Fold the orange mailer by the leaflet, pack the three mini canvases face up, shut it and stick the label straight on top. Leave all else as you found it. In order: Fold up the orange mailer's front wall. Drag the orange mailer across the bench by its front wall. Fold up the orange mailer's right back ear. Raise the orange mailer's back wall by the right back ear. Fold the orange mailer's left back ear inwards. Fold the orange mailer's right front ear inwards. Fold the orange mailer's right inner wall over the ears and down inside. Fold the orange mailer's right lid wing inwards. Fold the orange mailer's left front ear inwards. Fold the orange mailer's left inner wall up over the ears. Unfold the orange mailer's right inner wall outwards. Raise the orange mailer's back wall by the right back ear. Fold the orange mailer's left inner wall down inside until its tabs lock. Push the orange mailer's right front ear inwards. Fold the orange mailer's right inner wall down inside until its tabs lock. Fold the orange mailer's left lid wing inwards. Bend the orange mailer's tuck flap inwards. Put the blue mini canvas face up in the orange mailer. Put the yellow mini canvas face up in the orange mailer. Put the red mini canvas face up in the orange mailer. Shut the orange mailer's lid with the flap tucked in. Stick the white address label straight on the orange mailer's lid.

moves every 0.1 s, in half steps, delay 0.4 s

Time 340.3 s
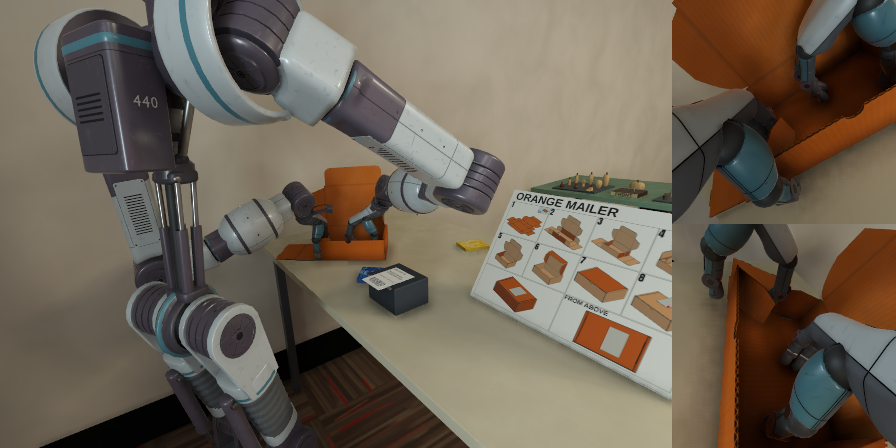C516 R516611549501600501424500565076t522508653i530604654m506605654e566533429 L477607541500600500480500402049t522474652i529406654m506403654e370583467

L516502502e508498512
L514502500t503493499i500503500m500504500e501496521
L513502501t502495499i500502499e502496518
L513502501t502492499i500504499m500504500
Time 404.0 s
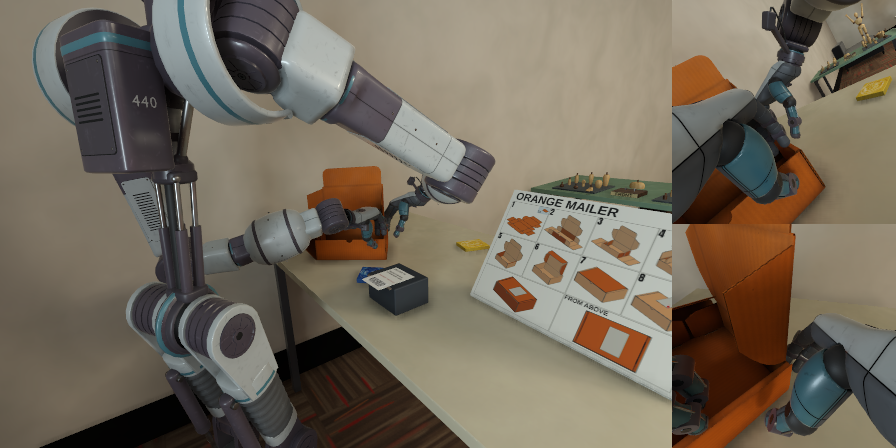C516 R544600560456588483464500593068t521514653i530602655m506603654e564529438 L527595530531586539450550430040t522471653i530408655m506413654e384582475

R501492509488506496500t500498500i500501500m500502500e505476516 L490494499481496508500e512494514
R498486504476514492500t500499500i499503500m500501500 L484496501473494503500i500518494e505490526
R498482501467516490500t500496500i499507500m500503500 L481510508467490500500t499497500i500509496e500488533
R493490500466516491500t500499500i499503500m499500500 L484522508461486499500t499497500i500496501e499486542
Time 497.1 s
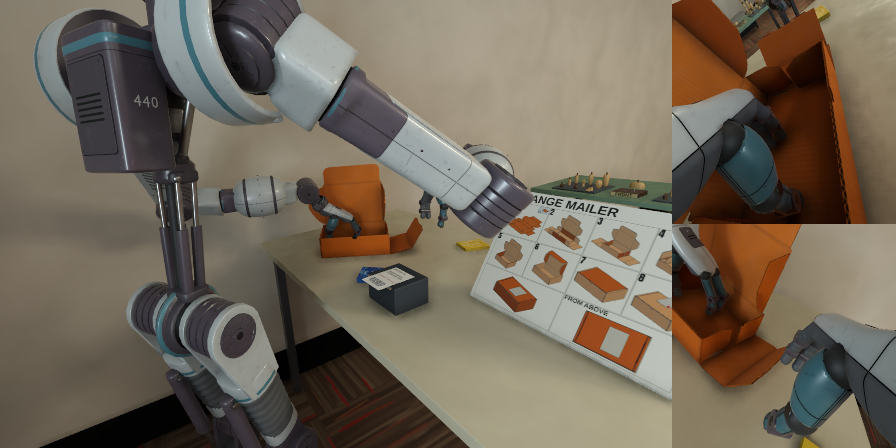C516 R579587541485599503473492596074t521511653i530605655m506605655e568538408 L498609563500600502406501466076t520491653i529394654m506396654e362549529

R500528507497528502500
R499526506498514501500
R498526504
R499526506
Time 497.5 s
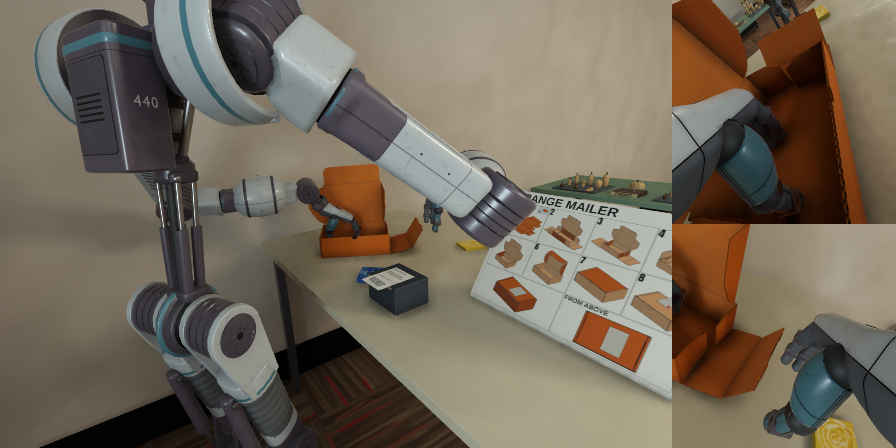C516 R578591542483598502508499600074t521511653i530605655m506605655e566541404 L498609563500600502406501466076t520491653i529394654m506396654e362549529

R499526506
R497526507
R498526504
R496526505
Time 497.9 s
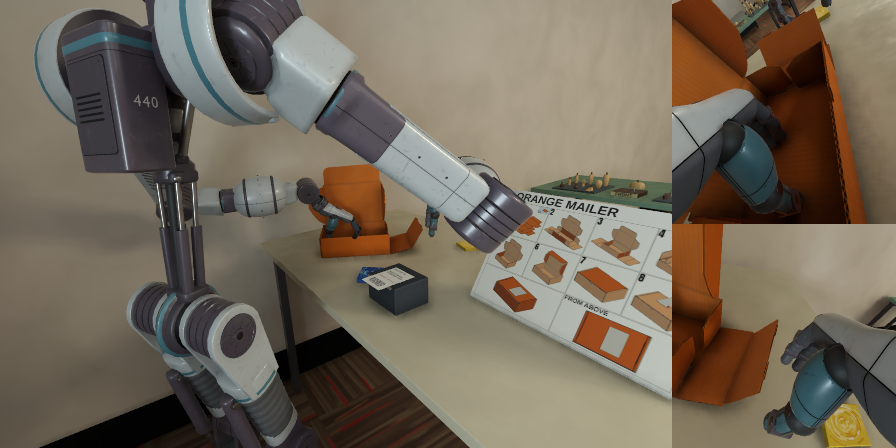C516 R578596542482598503521501598074t521511653i530605655m506605655e565543403 L498609563500600502406501466076t521491653i529394654m506396654e362549529

R498524504
R498522504
R499518503
R499516503
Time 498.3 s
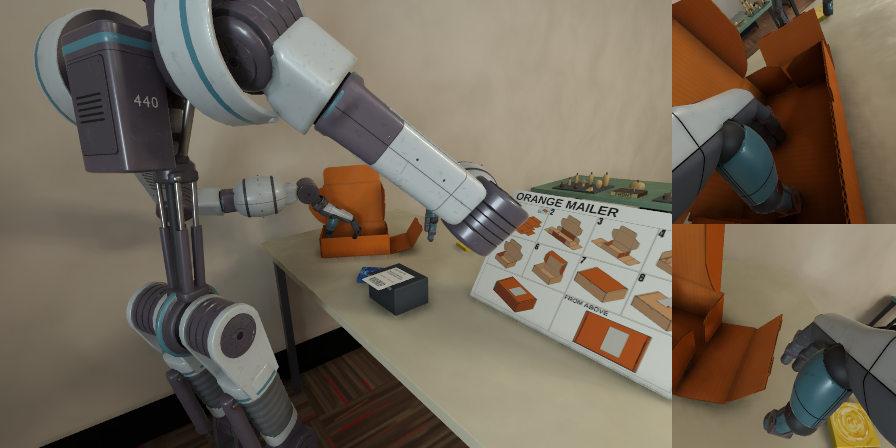C516 R577600543482598503520501598074t521511653i530605655m506605655e563544404 L498609563500600502406501466076t521491653i529394654m506396654e362549529

R491512504
R470510505
R454504506
R451498506
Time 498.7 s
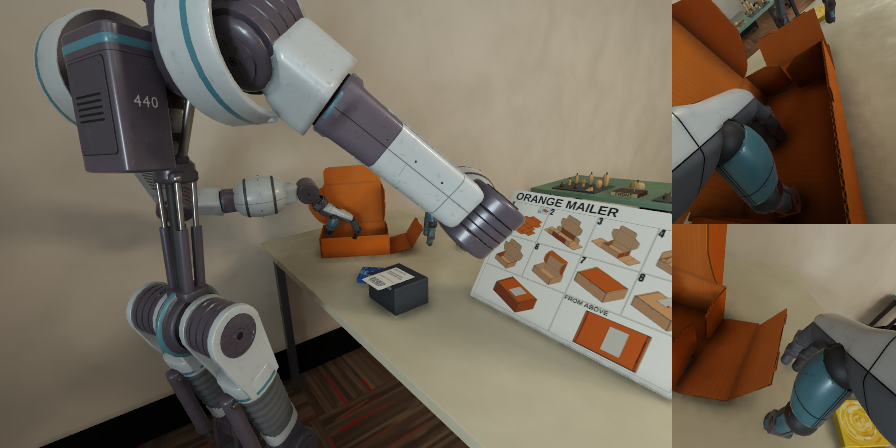C516 R576604543482598503520501598074t521511653i530605655m506605655e562545404 L498609563500600502406501466076t520491653i529394654m506396654e362549529

R458490506
R467488505
R470482505
R470472505
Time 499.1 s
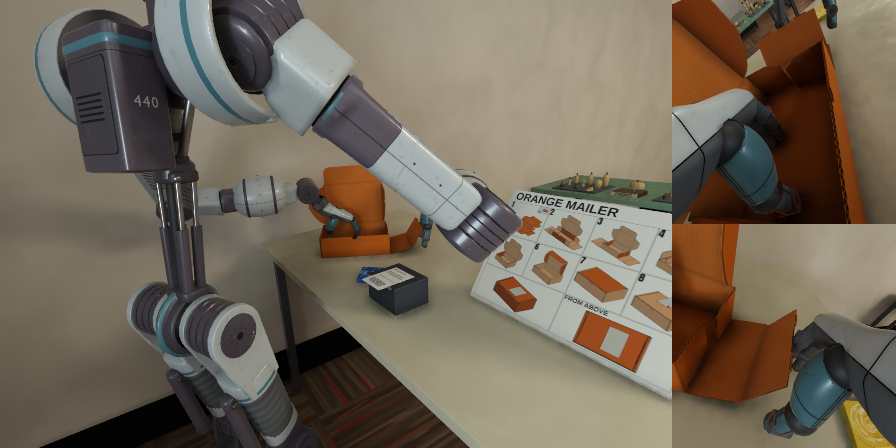C516 R570605543482598503520501598074t521511653i530605655m506605655e560547403 L498609563500600502406501466076t520491653i529394654m506396654e362549529

R468464506
R466466506
R463472505
R460480505
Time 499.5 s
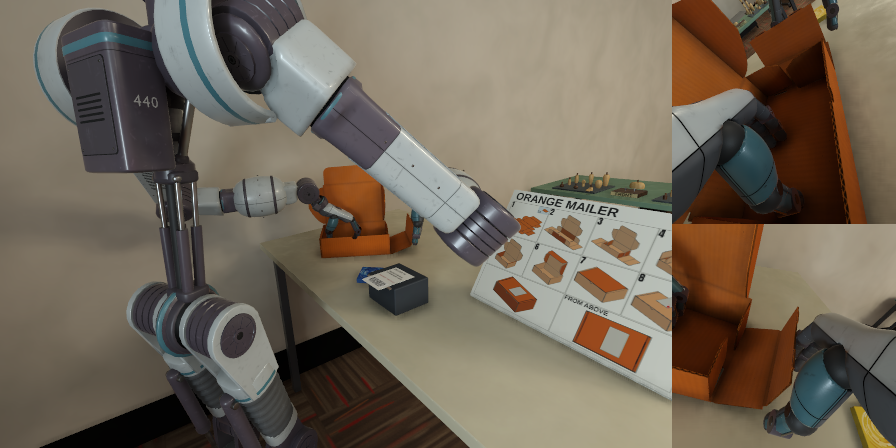C516 R562601543482598503521500598074t521511653i530605655m506605655e560548403 L498609563500600502406501466076t520491653i529394654m506396654e362549529

R458486506i501500500
R459492507
R464496507
R468502506
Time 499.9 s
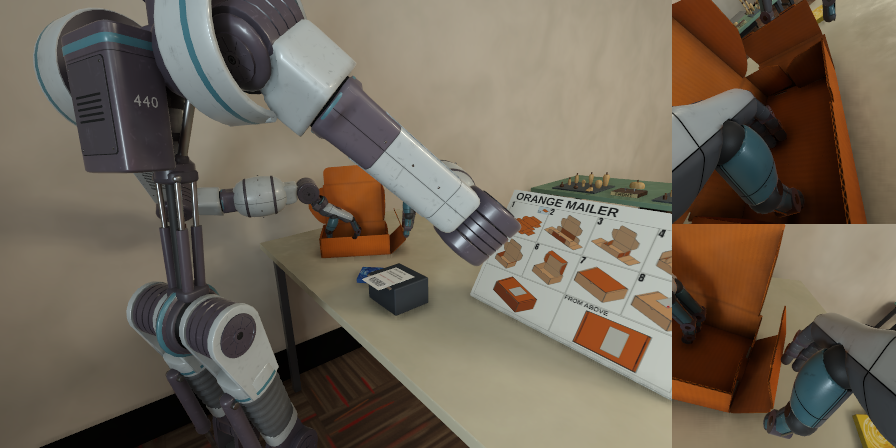C516 R555593544482598503521500598074t521511653i529605655m506605655e560548403 L498609563500600502406501466076t520491653i529394654m506396654e362549529

R476506504
R486508504i502500500
hold
Ri502499500
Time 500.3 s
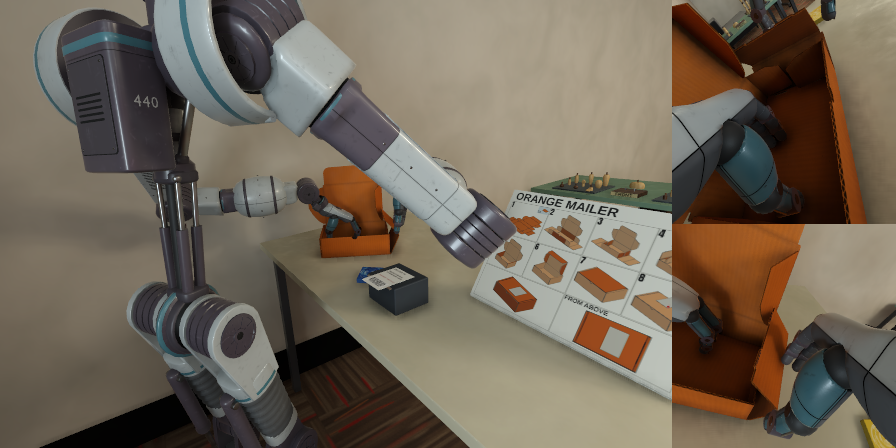C516 R547590544482598504521500598074t521511653i529605655m506605655e558550404 L498609563500600503406501466076t520491653i529394654m506396654e362549529

hold
hold
hold
hold
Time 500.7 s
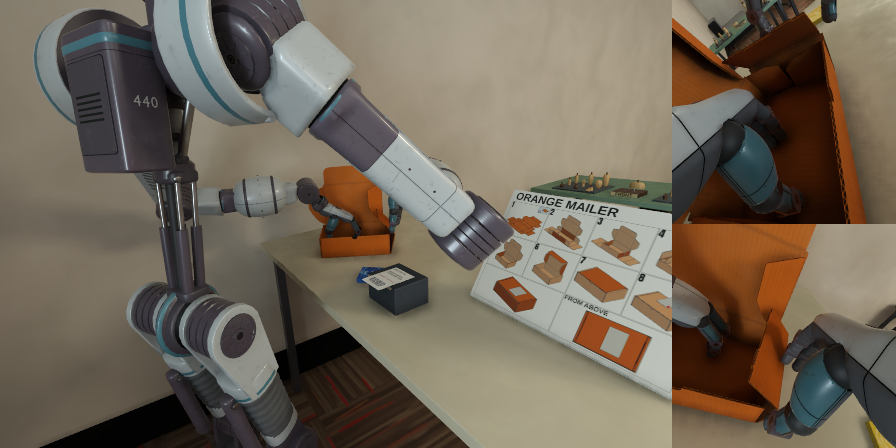C516 R544589545482598504521500598075t521510653i529606654m506605655e557550404 L498609563500600503406501466076t520491653i529394654m506396654e362549529

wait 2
R506512506504480499500t500501500i502498501
R513516506512462500500i501498501
R519518507514454500500m500499500
R520516508514456500500t500502500i500498500m500498500
R514516510516470502500i500499500m500499500
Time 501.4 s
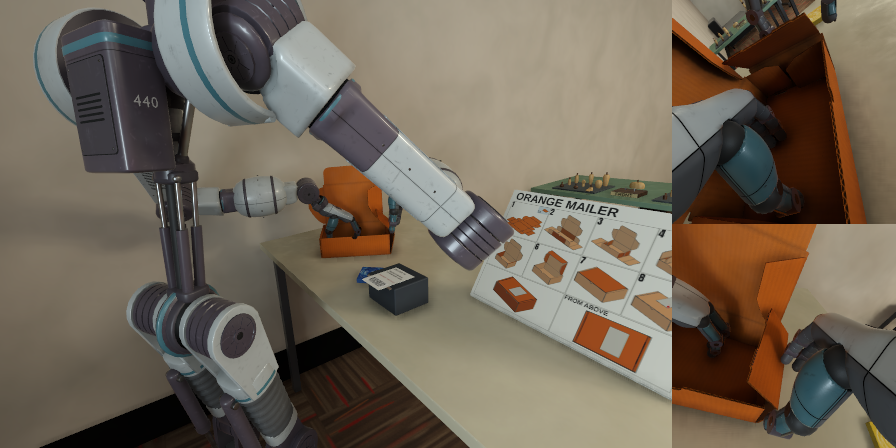C516 R544589545482598504521500598074t521510653i530606654m506605655e557550404 L498609563500600503406501466076t520491653i529394654m506396654e362549529

R508514509514484503500t500510500i500495500m500497500
R503512508514492503500t501520498i499489499m500493499
R504512509514494503500t501523497i500486498m500491498
R505514508515492505500t502527495i500480497m500488498
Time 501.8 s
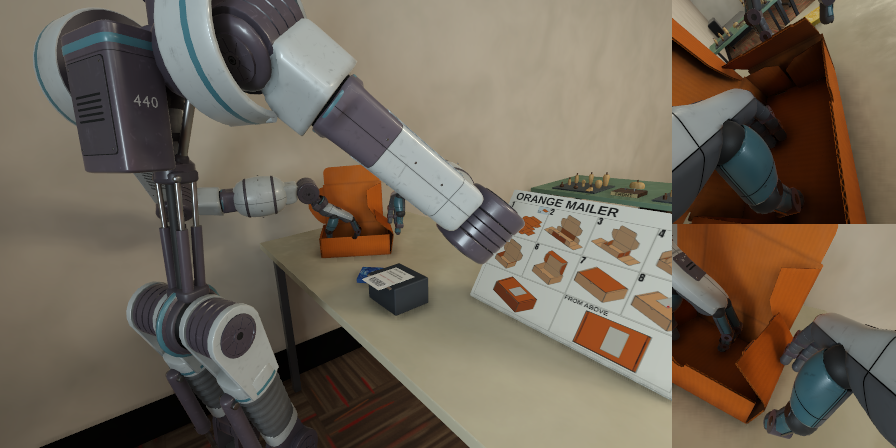C516 R547590546481598509493489599073t521511653i530604655m506604655e561546402 L498609563500600503406501466076t520491653i529394654m506396654e362549529

R505512508515492505500t501516497m500490499
R504512507514494503500t499486503i500505502m500499502
R504512507514496503500t498482504i501509503m500501502
R503512508514502503500i501512503
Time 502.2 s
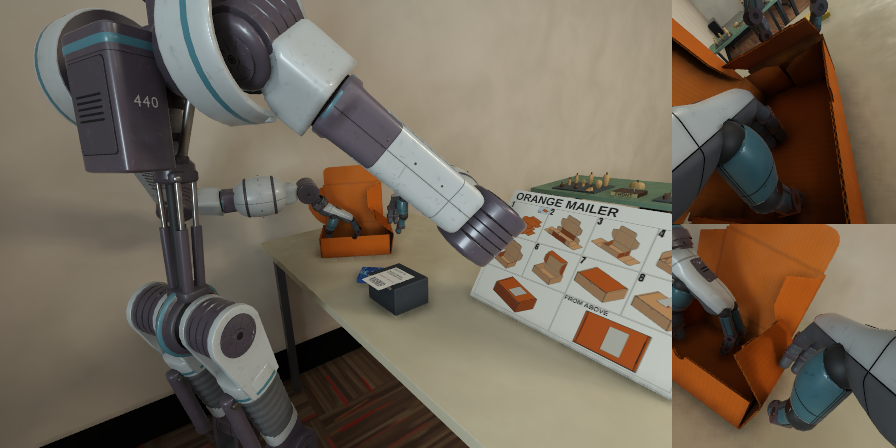C516 R547591547479596519485478596047t522529652i529594654m506598654e560548400 L498609563500600503406501466076t520491653i529394654m506396654e362549529

R498512508516508502500t499498501i501503501m500498500
R494510506514510500500t500501500i500499500m500497500e485516474
R496510505514512500500t500504500i500497500m500498500e485516474
R496510505514512500500i500496500m500496500
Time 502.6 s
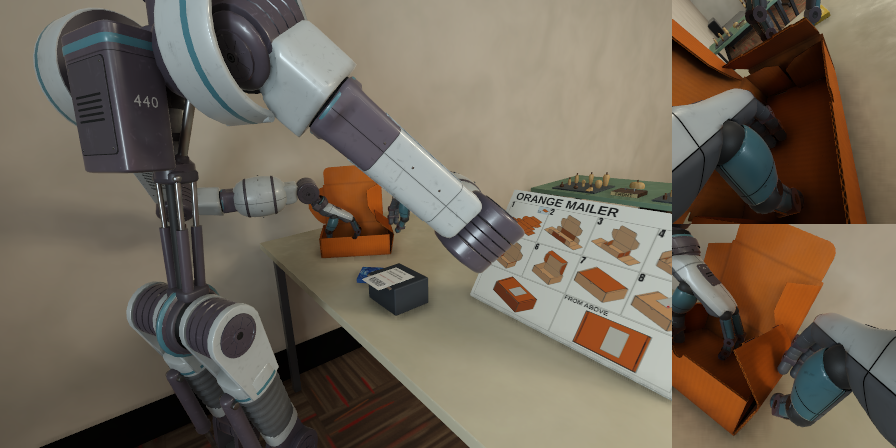C516 R547592548475593528482467593040t522530653i529588654m506592654e559550398 L498609563500600503406501466076t520491653i529394654m506396654e362549529

R496510505516508499500t500505499i500497499m500499499
R495510508516494499500t501512498i500493498m500497499e476520496
R498508511517478501500t502518496i500489497m500495498e470524517
R499506513517466501500t503522494i500485496m500493498e463530534
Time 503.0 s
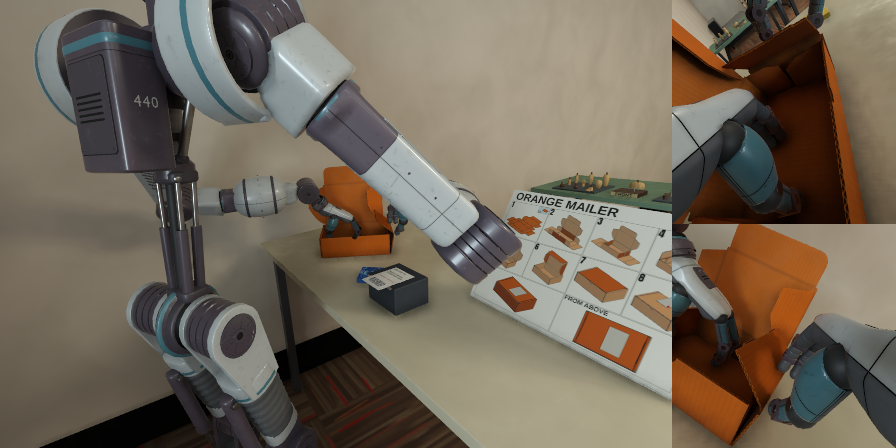C516 R546593549477589539488457590041t521527653i530589655m506589655e555553393 L498609563500600503406501466076t520491653i529394654m506396654e362549529

R498508511519460500500t502517495i500487497m500493498e464526547
R496508512516456499500t501507498i500493499m500496500e481510563
R497506514508452497500t500497502i500499501m500499501
R498506516501450494500t499493503i500502501
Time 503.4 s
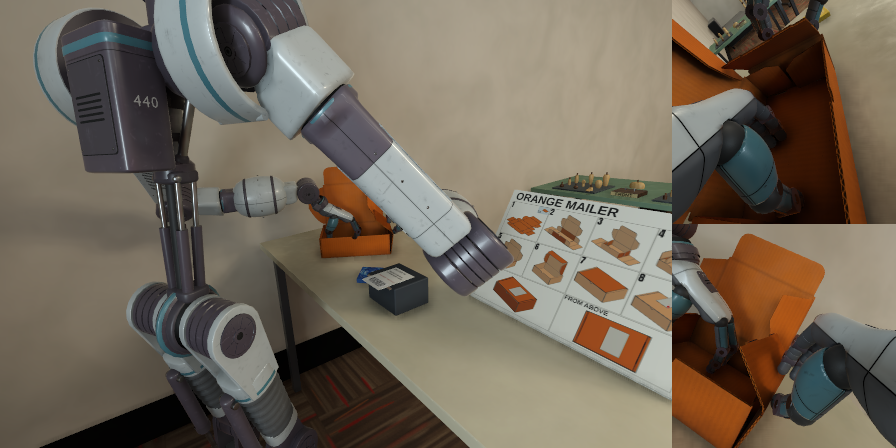C516 R545593551475584549485447583026t521538652i529583653m506586653e551557392 L498609563500600503406501466076t520491653i529394654m506396654e362549529

R499506517498448494500t499488504i501506502m500503501
R498506516498448494500t499484504i501509503m500504502
R497508517498448494500t498487503i501506502m500501501
R495510518496452491500t498482504i500506501m500503501
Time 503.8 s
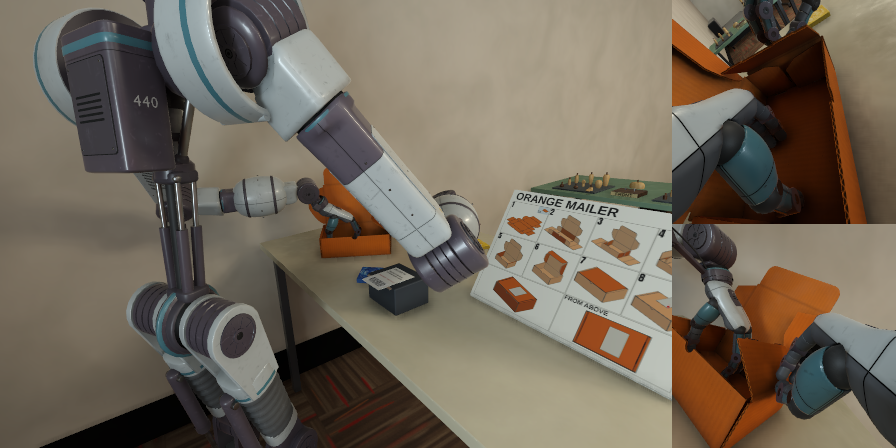C516 R544592552461578548461438568004t523552648i529573652m506579652e547560404 L498609563500600503406501466076t520491653i529394654m506396654e362549529

R492512517493456483500t497483504i500502500m499500500 L495546496
R491514515493458478500t496478503i500504500m500503500
R489518517494458476500t495478503m500501500
R490520518494458476500t494474503i500505500m500503500
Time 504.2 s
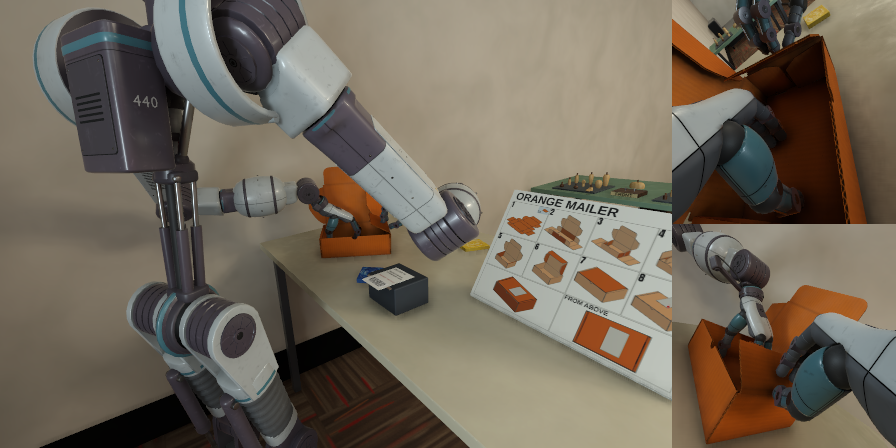C516 R542591554450580533437440549016t523545650i530581654m506583654e550552424 L498609563500600503406501466076t520491653i529394654m506396654e362549529

R490522518494458476500t493470502i500508500m500505500
R493524514495468482500t491469502
R498524511496484491500t489469502i500502500
Rt496493500
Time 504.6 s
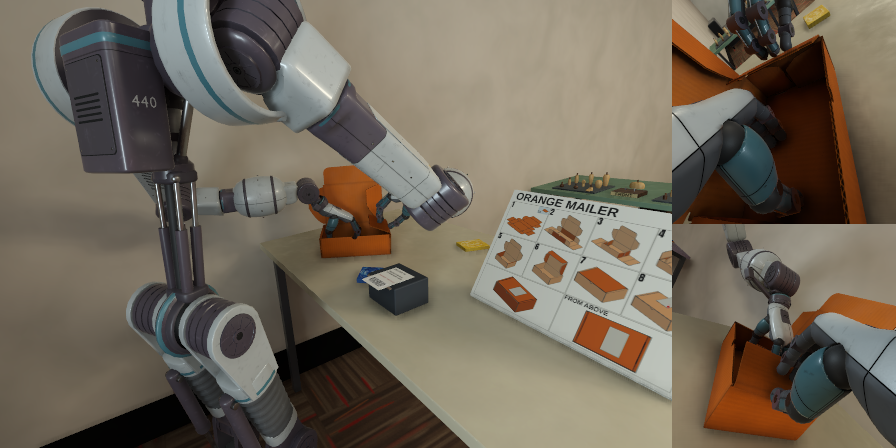C516 R540590555453587516418450528024t525540651i530585654m506585654e551541442 L498609563500600503406501466076t520491653i529394654m506396654e362549529

Rt502512500i500498500 L492544495
Rt504512500m500499500 L492542495
Rt504522498i500491499m500495499 L494540494
Rt504529494i499484496m500491497 L494542494
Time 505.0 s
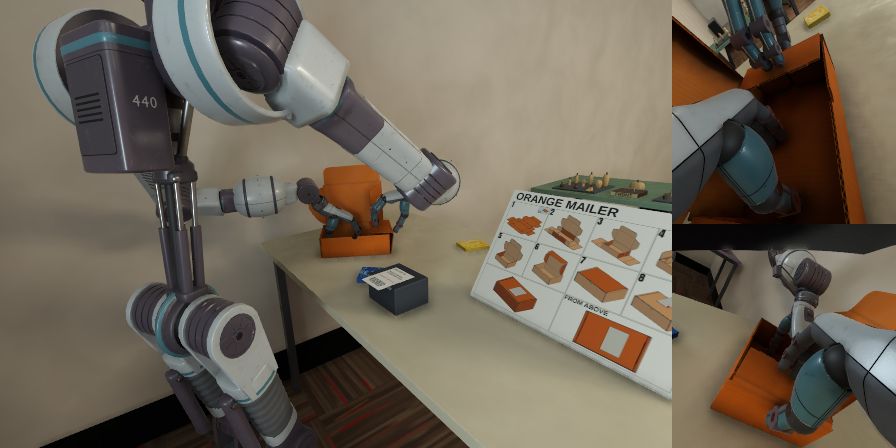C516 R538594556462592503408461510059t518511653i530592654m506589654e549535455 L498609563501600502406501466076t520491653i529394654m506396654e362549529

Rt503528494i499484496m500492497 L494544494
Rt500497501i500507501m500505501
Rt499486504
Rt499483504i501511503m500505502 L494546494
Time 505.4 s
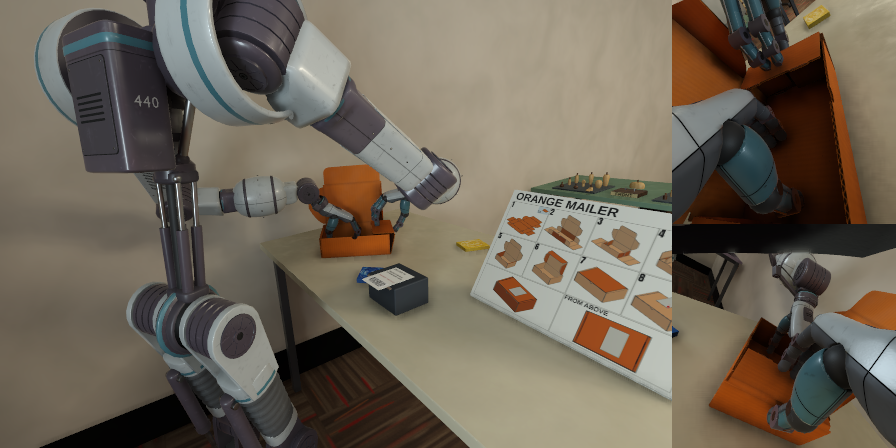C516 R539593556462592504408462510048t520520653i530588654m506588654e549534455 L498609563500600503406501466076t521491653i529394654m506396654e362549529

R499510503499498498500t500491501i500506501m500503501
R497506499499496496500t500494500i500506501m500506501
R494506499499496496500i500506500m500507500
R494506499498496494500i500504500e509498492
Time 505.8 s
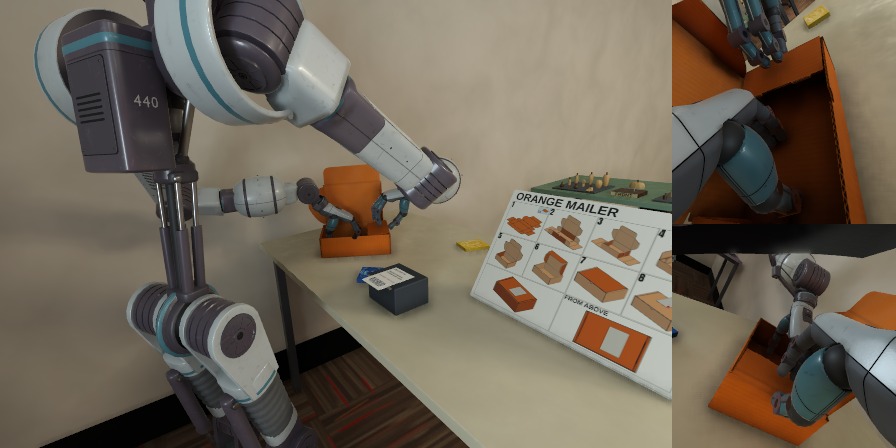C516 R539592556462592504408462510034t521532652i530585654m506587654e549534455 L498609563500600503406501466076t521491653i529394654m506396654e362549529

R494506499498496494500
R496504501500496493500i500501500
R496504501499498496500
hold
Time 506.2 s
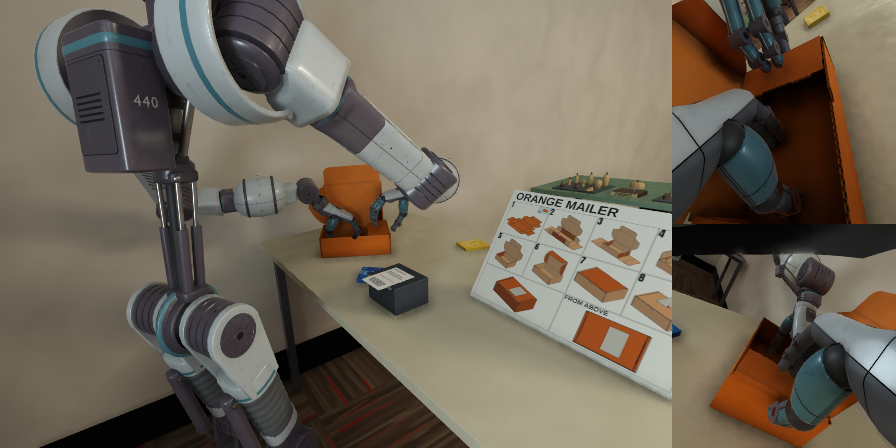C516 R538592556464593503407464508051t521522653i530593655m506593655e549534454 L498609563501600503406501466076t521491653i529394654m506396654e362549529

hold
hold
hold
R499510503499500491500t500503500i500498500m500498500
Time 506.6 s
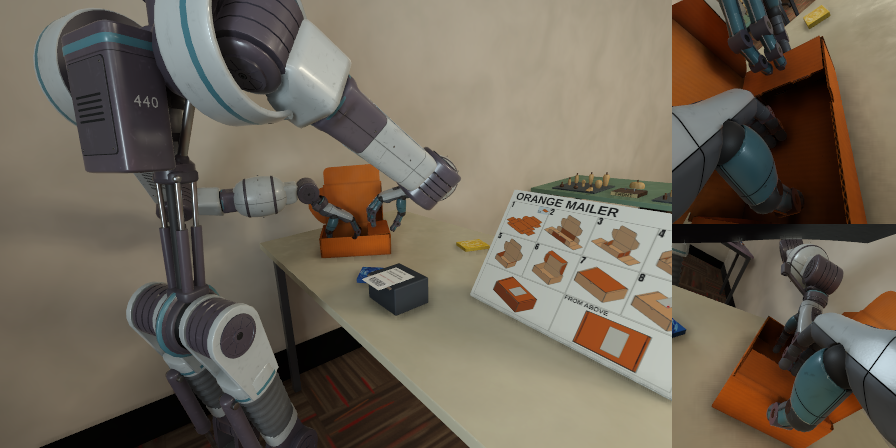C516 R537592555469595502405469506054t521521653i530595655m506595654e551534453 L498609563500600503406501466076t520491653i529394654m506396654e362549529

R499514503498500482500t500501500i500499500m500501500
R497514502497500478500t501508499i500496500m500498500
R497514502497500478500t500501500i500499500m500499500
R497518502498500482500t500502500i500499500m500499500
